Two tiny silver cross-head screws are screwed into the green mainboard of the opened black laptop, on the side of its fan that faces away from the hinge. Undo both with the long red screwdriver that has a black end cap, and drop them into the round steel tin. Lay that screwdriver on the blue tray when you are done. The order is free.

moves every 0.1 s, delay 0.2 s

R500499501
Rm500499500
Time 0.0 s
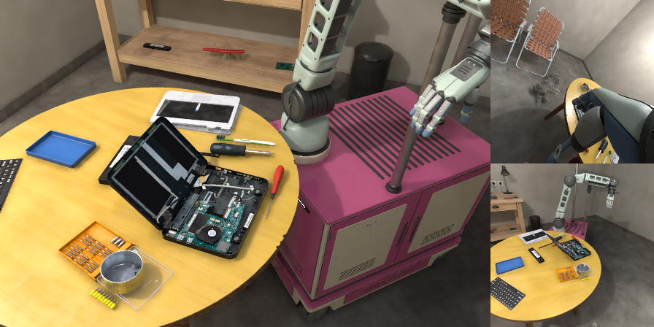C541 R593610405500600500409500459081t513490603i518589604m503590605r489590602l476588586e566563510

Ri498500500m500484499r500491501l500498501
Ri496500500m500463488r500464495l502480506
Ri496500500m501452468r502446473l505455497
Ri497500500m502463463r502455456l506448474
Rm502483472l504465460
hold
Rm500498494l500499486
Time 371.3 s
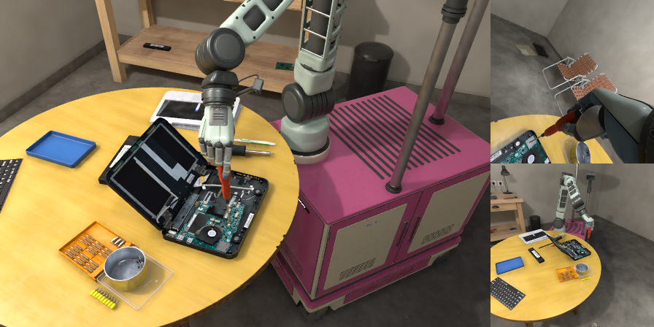C541 R491634404498599490495490401006t514533604i516562608m505541554r492532549l482532545e553562512

R503499499500523501500
R503500499499523500500
R504500499499524500500e537504483
R503500499500524500500e546508475
R503503499501531500500e560516461
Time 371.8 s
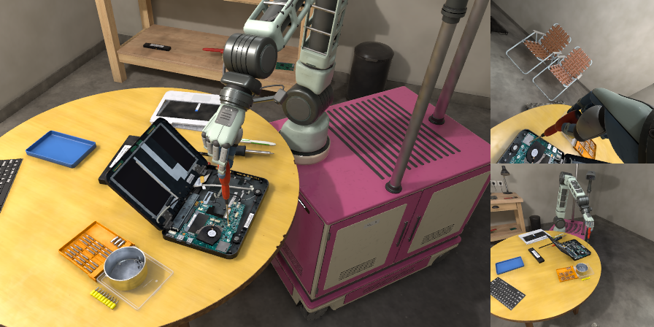C541 R492634404493599491453489413006t514533604i516562608m505541554r492532549l482532545e557561518

R503506498500539500500e568526449
R505509496500546501500e564534441
R503511497500546501500e548537441
R501508498500532501500e528528458
Re509512482
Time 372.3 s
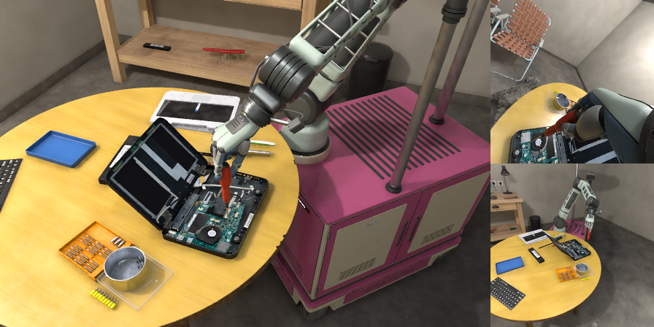C541 R493637403489599498408489463006t514533604i516562608m505541554r492532549l482532545e587572496

hold
hold
R501499501500500500500
hold
hold
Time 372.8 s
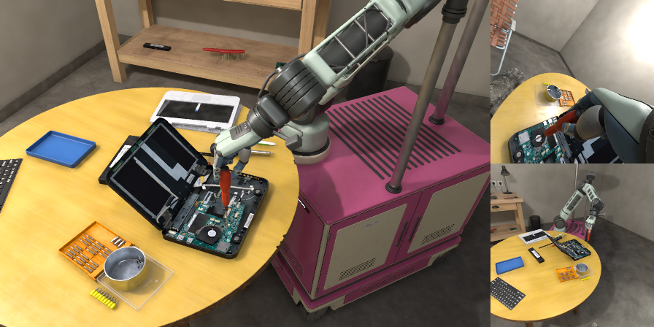C541 R493638403488599500403488481006t514533604i516562608m505541554r492532549l482532545e595579486

Re493495504
Re487491508
R501499501500501500500e486491509
R501501500500505500500
R501503499500511500500
R501506499500520500500
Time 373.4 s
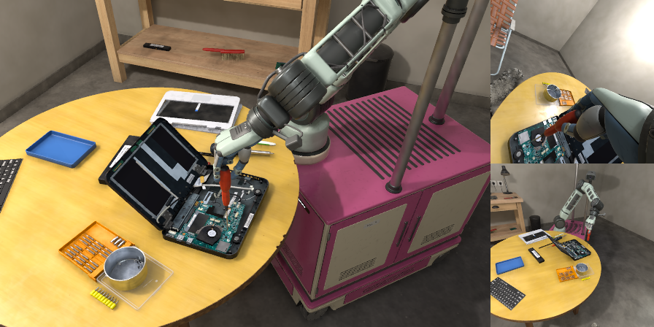C541 R493639403488599501402488481006t514533604i516562608m505541554r492532549l482532545e591576488

R501508498500526500500e519533457
R501508498501524500500e514531460
R501506499501518500500e506523471
R500502501500511500500e502512484
R500500500500506500500
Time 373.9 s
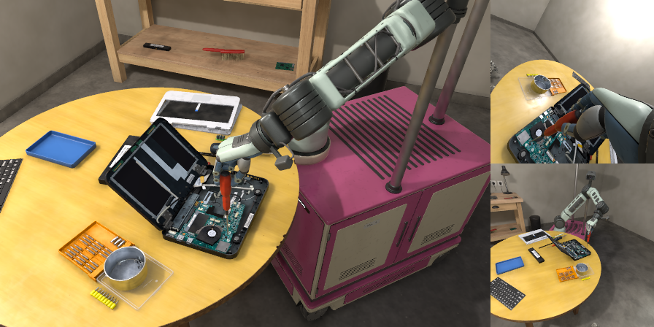C541 R494642402489599505402488516006t514533604i516562608m505541554r492532549l482532545e598588472

hold
hold
hold
hold
hold
R500501501
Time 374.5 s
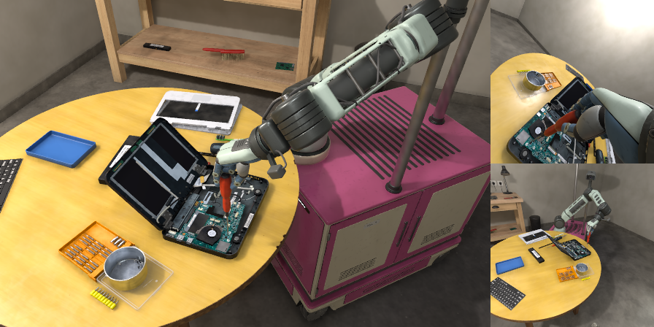C541 R494643402490599507404488527006t514533604i516562608m505541554r492532549l482532545e598592468

R500502501
R501502501
R501503502
R500503501
R500502501
hold
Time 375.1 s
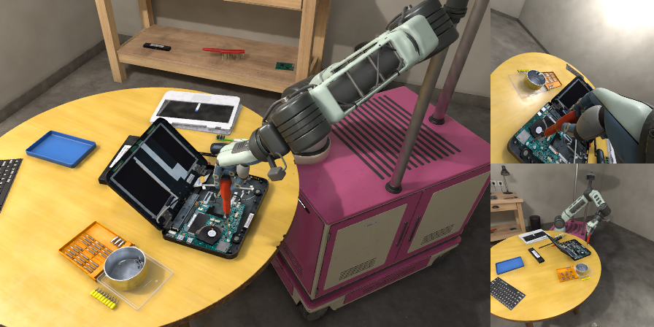C541 R494645402490599507404488527006t514533604i516562608m505541554r492532549l482532545e599592467

hold
hold
R501499500
hold
hold
R500500501
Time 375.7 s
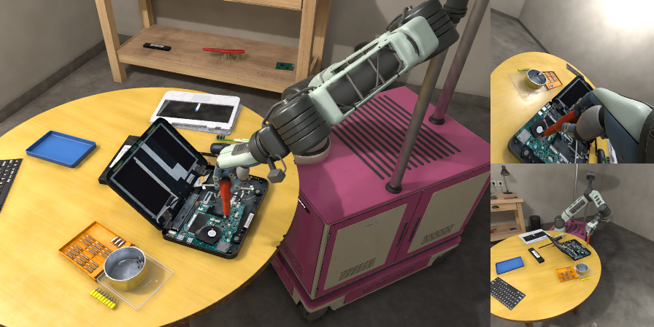C541 R494646401490599507404488527006t514533604i516562608m505541554r492532549l482532545e599592467

hold
hold
R501500501
hold
hold
hold
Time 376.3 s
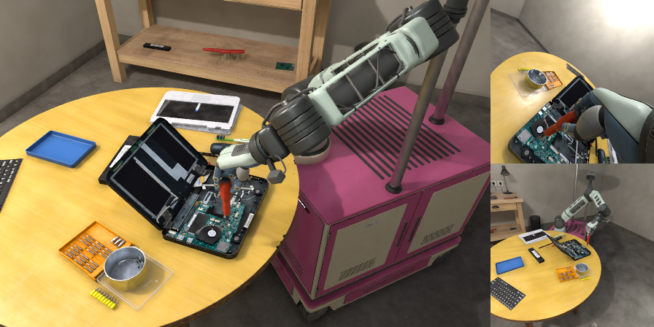C541 R494646401490599507404488527006t514533604i516562608m505541554r492532549l482532545e599593467

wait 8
R500500501499499500500
R500500501499497500500
R501500502500493499500
R501500502500487499500
R500500503500483500500
R500500503500480500500
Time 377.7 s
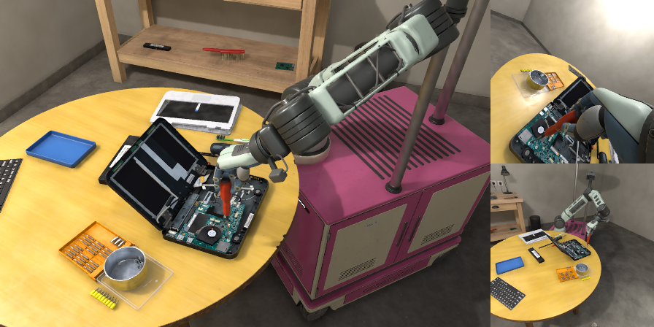C541 R494646401490599506403489522006t514533604i516562608m505541554r492532549l482532545e599591469

R501500503500485500500e489480524
R501500503500490500500e486482520
R500501502500487500500
R499500503499481500500
R500500504499478500500
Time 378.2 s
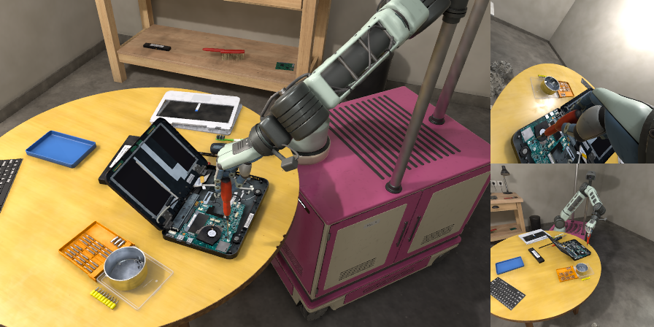C541 R494646402489599503401489495006t514533604i516562608m505541554r492532549l482532545e594581481

R500500504500477500500e470476535
R500500503500477500500
R499500503500476500500
R499501503500476500500
R499500503500477499500
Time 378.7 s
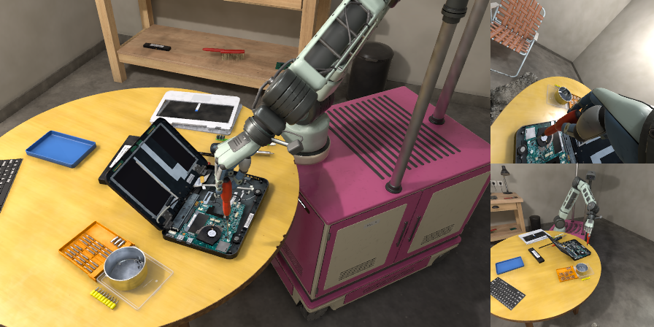C541 R493646403488599498410489457006t514533604i516562608m505541554r492532549l482532545e581570497

R499500503500476499500
R499501502499476500500
R499500503500477500500
R499500503500477500500
R498501502500477500500
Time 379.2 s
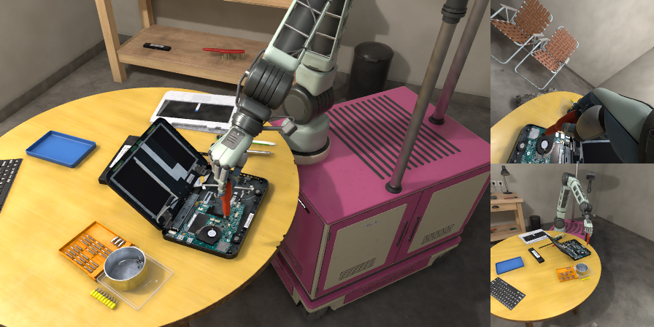C541 R493647404490599494434489425006t514533604i516562608m505541554r492532549l482532545e558562513

R498500502500477500500
R499500501500477499500m500501500
R499501500500476499500
R498501500500476500500
R498500500500476500500
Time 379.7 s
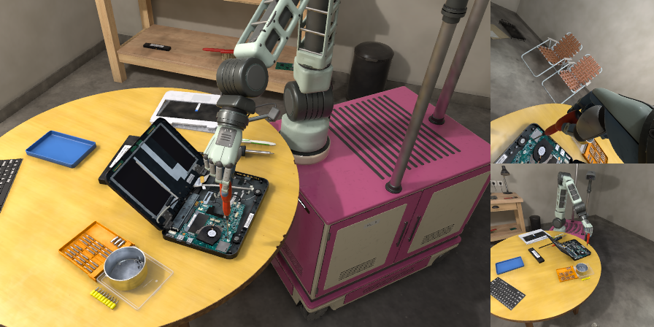C541 R492647405494599490475489404006t514533604i516562608m505541554r492532549l482532545e549561516

R499501499500476499500
R499501499500476499500
R498501500500476500500
R498501500500476500500e489506478
R498501499500477500500
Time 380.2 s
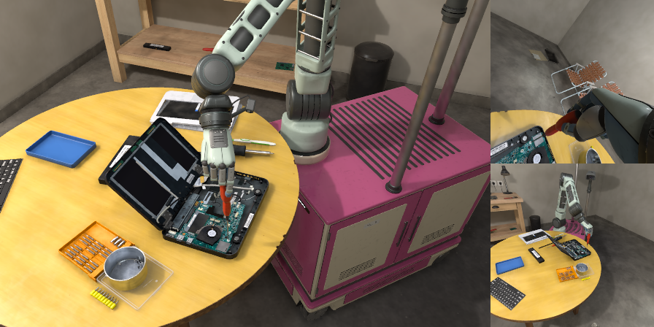C541 R491647404499599488518489402006t514533604i516562608m505542554r492532549l482532545e547563508

R498501499500477500500
R499501498500476499500
R499501498500476499500
R499501499500477500500
R499501499500477500500e486511478
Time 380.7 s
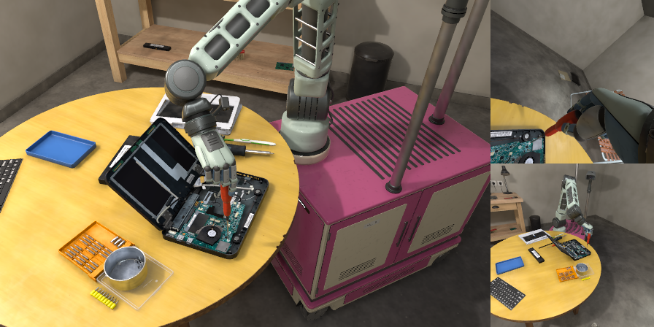C541 R490647403504599488558488419006t514533604i516562608m505542554r492532549l482532545e541567495

R500501498501478500500
R499501499501481500500
R500501499500486500500
R500501500500491500500
hold
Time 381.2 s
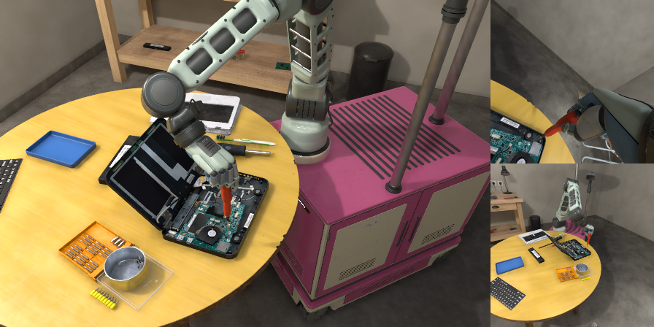C541 R490647402509599491585488449006t514533604i516562608m505542554r492532549l482532545e536572484

hold
R500498500e502502495
R500495500e505502495
R501492500500499500500e505501496
R501490501500501500500e505500498
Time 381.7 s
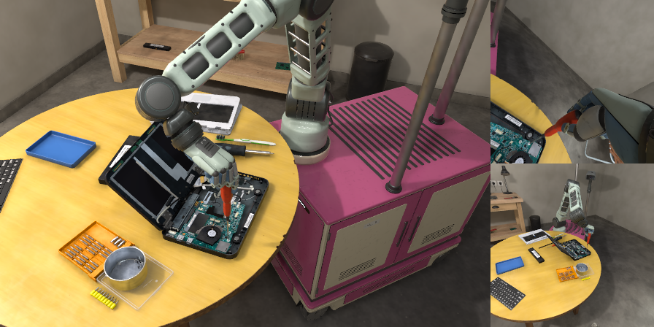C541 R490646402509599492589488455006t514533604i516562608m505542554r492532549l482532545e535574482

R501491502500507500500e510498502
R501490503500515500500e515494508
R502487504500530500500e521485526
R503484504500543500500e524478547
R504483505500548500500e522477558
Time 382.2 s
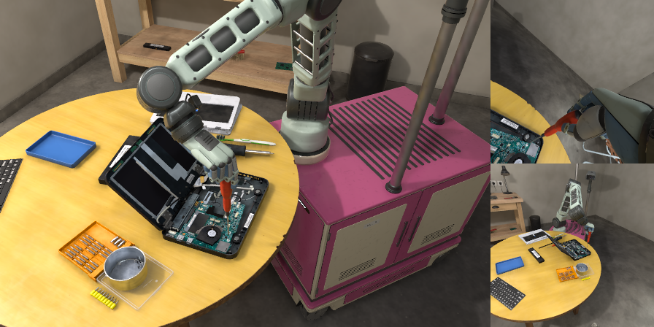C541 R490642403509599491584488446006t514533604i516562608m505542554r492532549l482532545e540573482

R504485504500548500500e517480561
R504488503500543501500e509486555
R504491502500537501500
R504493502500533501500
R503495501500528501500
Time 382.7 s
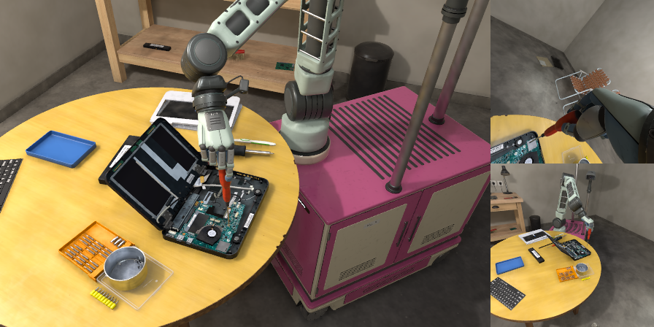C541 R491635404500599489517489402006t514533604i516562608m505542554r492532549l482532545e550562510

R503496500500524500500
R503497499500522500500
R503497499500523500500
R503498499500524500500
R502500500500524500500
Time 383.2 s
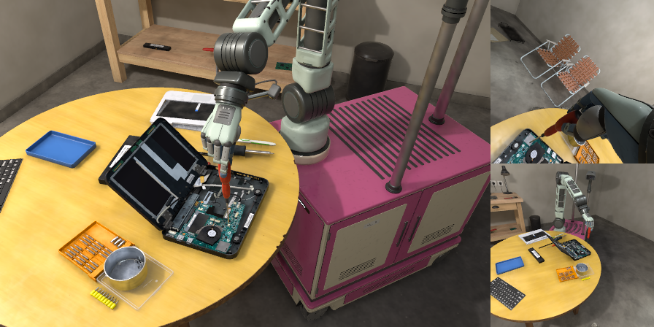C541 R492634405494599491467489406006t514533604i516562608m505542554r492532549l482532545e549561522

R502501499500525501500
R502500499500526501500
R503502498500533500500e533505470
R502506497500542500500e554512450
R504509495500548501500e563521435
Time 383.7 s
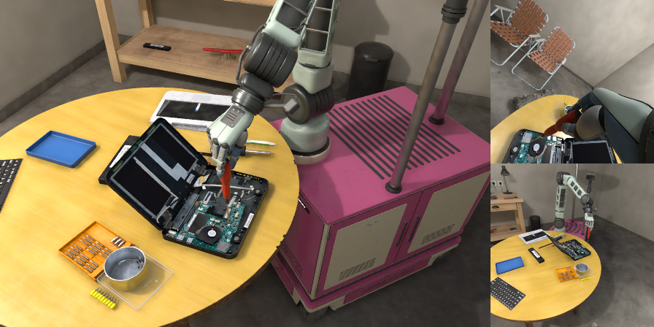C541 R493634404490599495429489431006t514533604i516562608m505542554r492532549l482532545e552561520

R502511495501550501500e558531426
R501513496501547500500e544536428
R500513496500542500500e527536436
R500511497500534500500
R500508498500525499500
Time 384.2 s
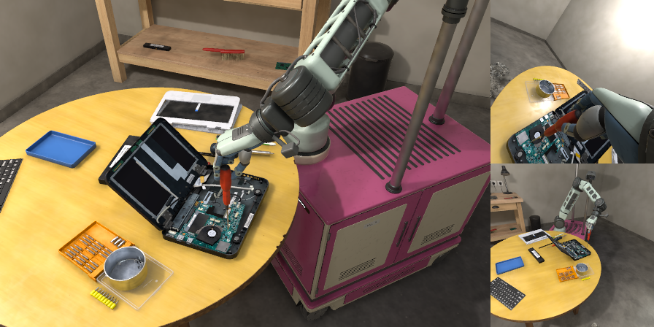C541 R493639402489599504401488508006t514533604i516562608m505542554r492532549l482532545e580573487

R500505500500517499500
R500502501500509500500
hold
R500499501501501500500
hold
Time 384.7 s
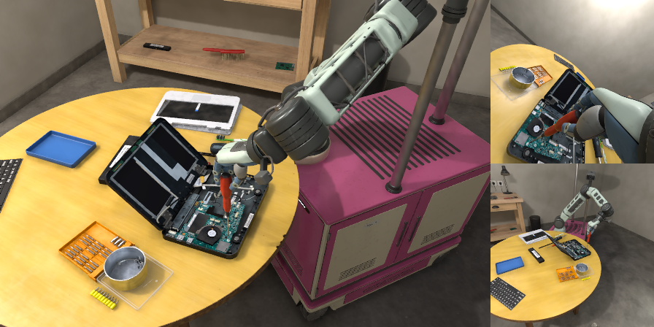C541 R494643401492599508413489548006t514533604i516562608m505542554r492532549l482532545e585585469

R500499501500500500500
R501499501
hold
hold
R500499501
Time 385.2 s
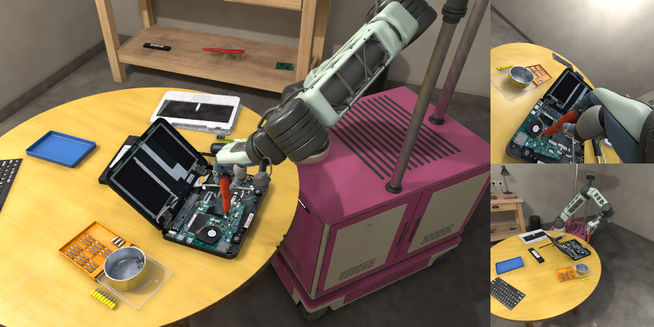C541 R494643401492599509413489549006t514533604i516562608m505542554r492532549l482532545e585585469

R500500501
R500501501
R500502501
R499503501
R500502501
R500501501
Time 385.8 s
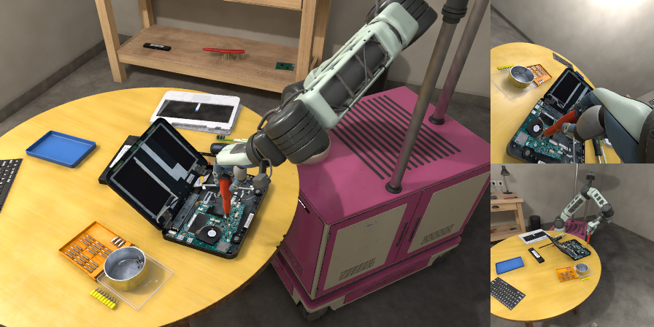C541 R493644401492599509413489549006t514533604i516562608m505542554r492532549l482532545e585585468

hold
hold
R501499501
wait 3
R501499502
hold
hold
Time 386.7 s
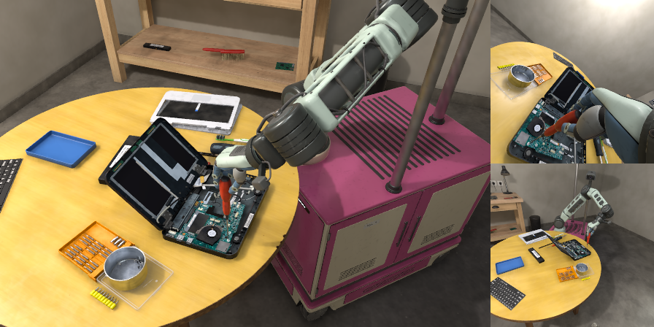C541 R493645401492599509413489549006t514533604i516562608m505542554r492532549l482532545e585586468

R501499501
R501500501
R500500501
hold
hold
R501499501
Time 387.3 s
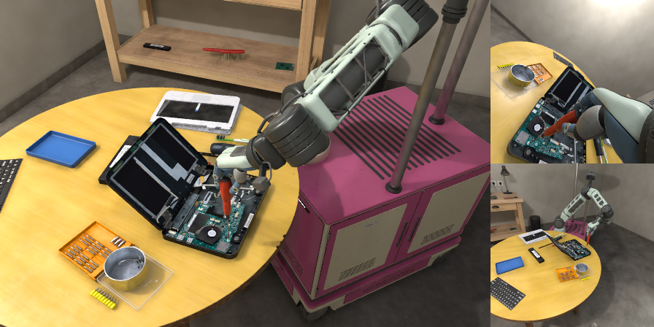C541 R493646401492599509413489549006t514533604i516562608m505542554r492532549l482532545e585586468

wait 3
R500499501
R500500501
R501501501500498500500
R501501501500496500500
R501501502500491500500
R501500502500485500500
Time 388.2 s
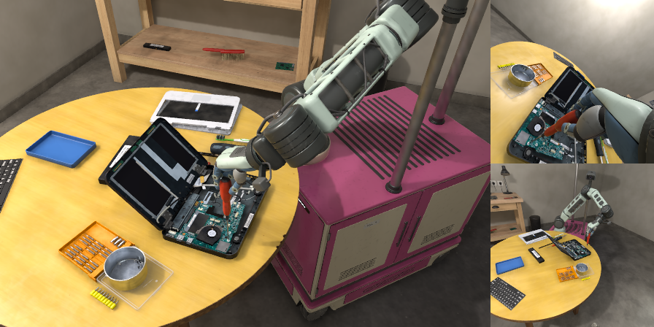C541 R493646401492599509413488548006t514533604i516563608m505542554r492532549l482532545e586586468

R501500503499480500500
R501500504499475500500
R501500504500473500500
R501500503500473500500
R501500503500473500500
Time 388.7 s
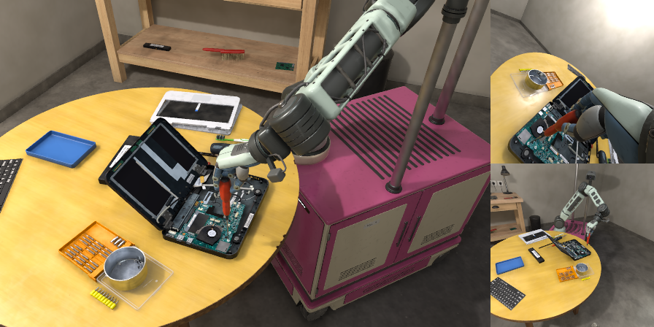C541 R493646402490599506403489520006t514533604i516563608m505542554r492532549l482532545e585579479

R501500503499472500500
R500500504499472500500
R500500504500473500500
R500500503500474500500
R499500503500473500500
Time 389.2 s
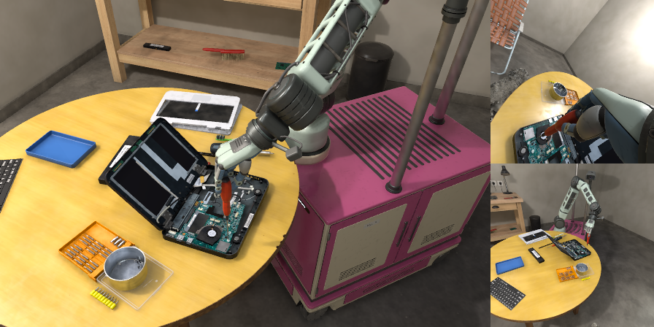C541 R493646403488599500405488470006t514533604i516563608m505542554r492532549l482532545e576568497

R499500503500473499500
R499501503500473499500
R499501502499473500500
R499500502500474500500
R499500502499476498500
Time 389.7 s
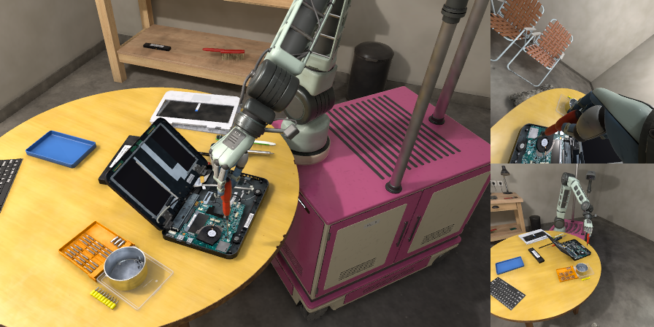C541 R493647404490599494432489428006t514533604i516563608m505542554r492532549l482532545e557562513

R499500501498477496500
R498501501500473499500
R498501501501469502500
R498500500500469502500
R499501499499472500500
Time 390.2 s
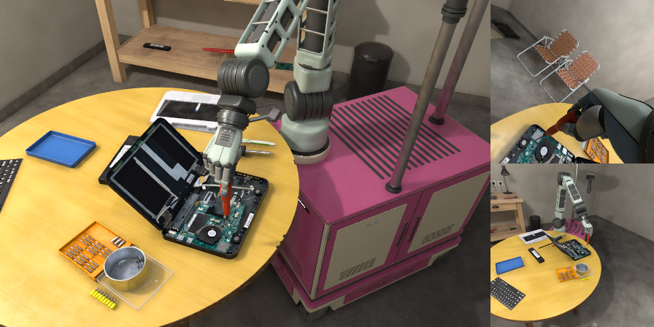C541 R492647405496599490471489405006t514533604i516563608m505542554r492532549l482532545e549561517

R499501499499473500500
R498501499500473500500
R498501499500473499500
R498501499500473499500
R499501498500472500500
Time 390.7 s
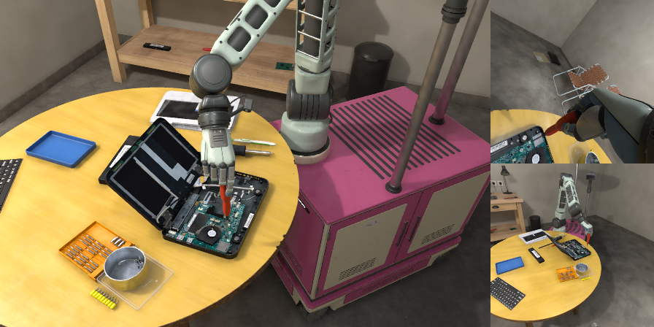C541 R491647404499599488523488403006t514533604i516563608m505542554r492532549l482532545e546563507

R499501498500473500500
R499501498501472500500
R499501498501472499500
R500501497500473499500
R500501498500474500500
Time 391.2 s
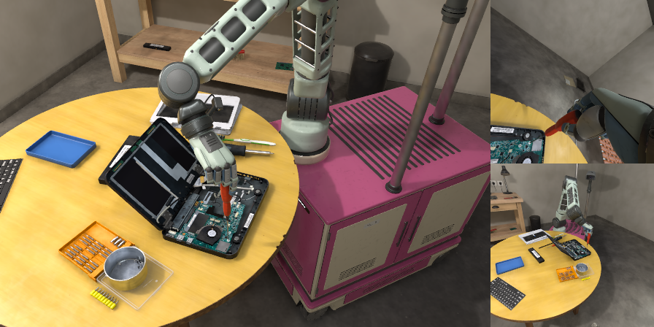C541 R490647403505599489567489427006t514533604i516563608m505542554r492532549l482532545e540568492

R500501498500475500500
R500501498500476499500
R500501499501481499500
R501500499501488500500
R501500499500493500500
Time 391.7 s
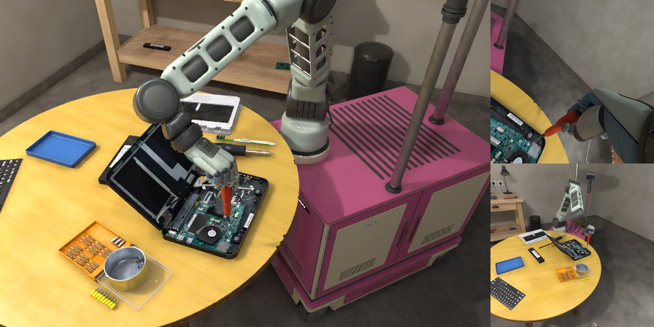C541 R490646402510599492593488465006t514533604i516563608m505542554r492532549l482532545e535575479

hold
hold
hold
R501498501
R501495501e504501497
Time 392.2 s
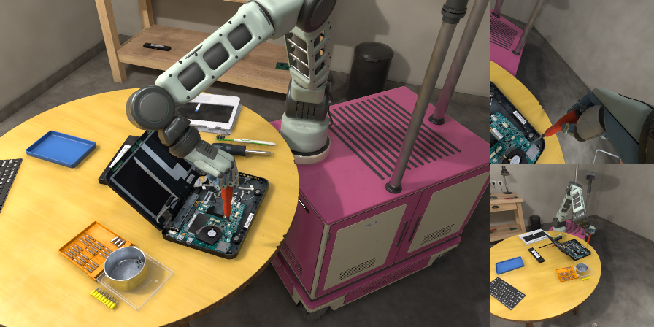C541 R490646402511599494597488477006t514533604i516563608m505542554r492532549l482532545e533577476

R501492501e506501496
R501491500e505501497
R501492500e504501497
R501495501e504502496
R500497501e504502495
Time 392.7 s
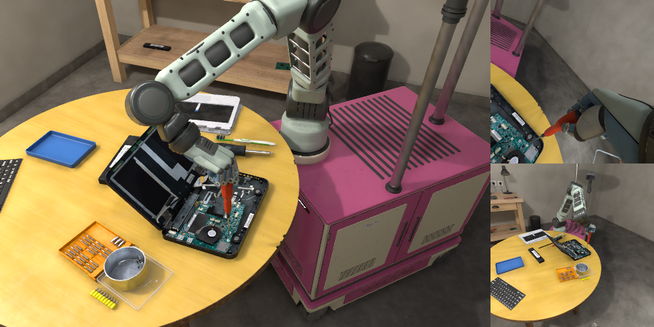C541 R490644402511599494597488477006t514533604i516562608m505542554r492532549l482532545e535578474

Re504503495
R500499501
Re504503495
hold
hold
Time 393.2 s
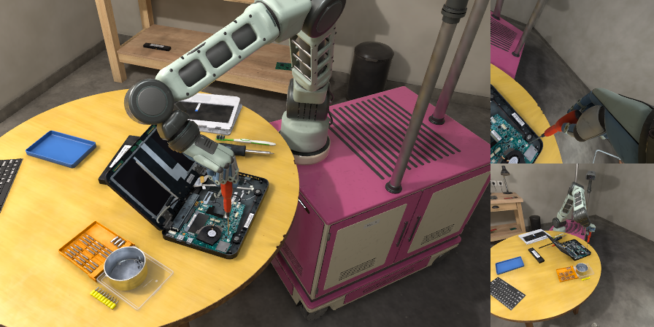C541 R490643402511599494597488477006t514533604i516562608m505542554r492532549l482532545e537578472

hold
hold
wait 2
Re506504493
Re510506488
R501498500500501500500e510506489
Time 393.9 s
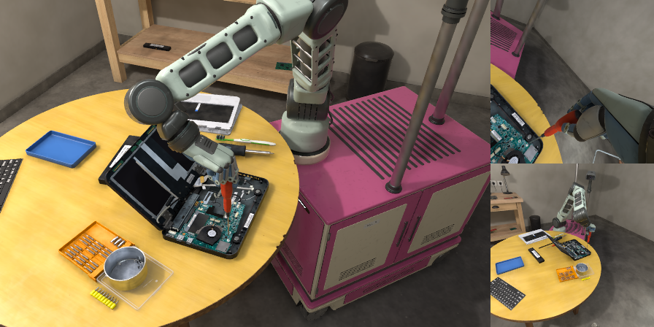C541 R490643402511599494597488477006t514533604i516562608m505542554r492532549l482532545e538579471

R501496502500507500500e508500498
R501494503500515500500
R502488504500530500500
R503484505500543500500
R504483506500548500500e529472551
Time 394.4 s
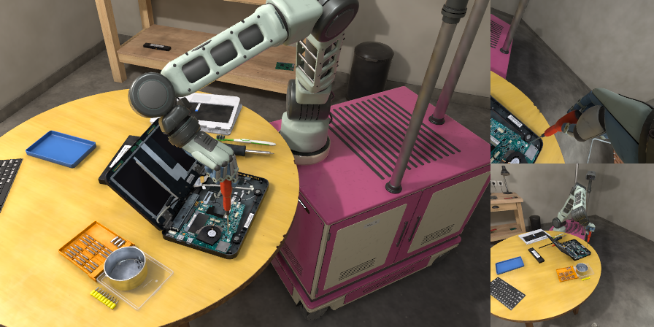C541 R489642402510599493591488461006t514533604i516562608m505542554r492532549l482532545e543579470

R503485505500549500500e528473557
R503488504500548500500e516474568
R504490503500547501500e498476578
R504492503500540501500e490483567
R504495501499530501500e492491544
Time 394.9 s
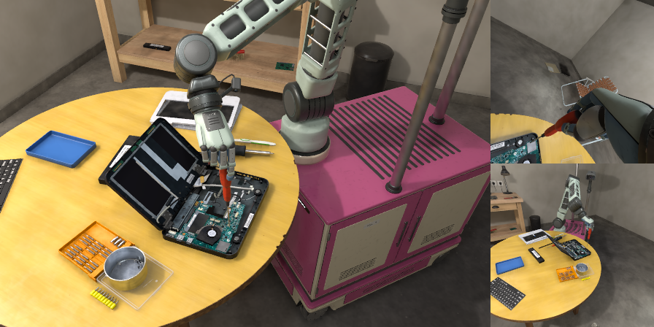C541 R491635404502599488527488404006t514533604i516562608m505542554r492532549l482532545e556566496

R504497500500525501500e493495530
R503497500500524501500
R503498500500523501500
R503499499500522500500
R503500499500522500500e498500505
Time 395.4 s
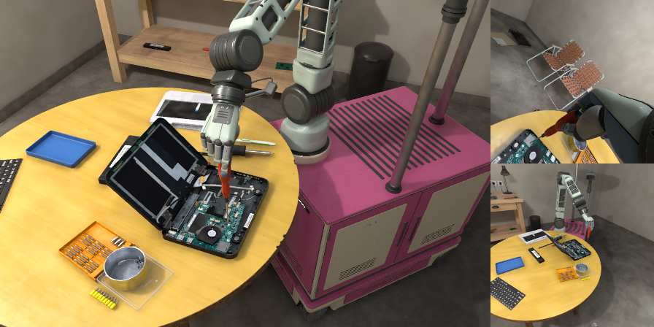C541 R492633405494599490474488404006t514533604i516562608m505542554r492532549l482532545e551561520

R502500499500521500500e506500498
R502501499499524500500e527502485
R503503499500531501500e553506467
R504506498501539501500e567514452
R503509497500543500500e572524439
